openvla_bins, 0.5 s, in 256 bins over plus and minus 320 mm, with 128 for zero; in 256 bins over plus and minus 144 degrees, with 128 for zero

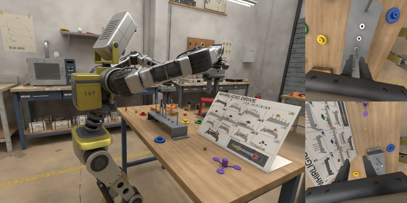R 317 -55 830, -2 98 22, -90 7 -43, 36. L 92 8 1046, -2 98 22, -91 7 -42, 18. Base. Camera 407, 2 -98 -22

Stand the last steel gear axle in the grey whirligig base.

128 128 128 128 128 128 83 128 114 172 128 128 128 48 128 128 128
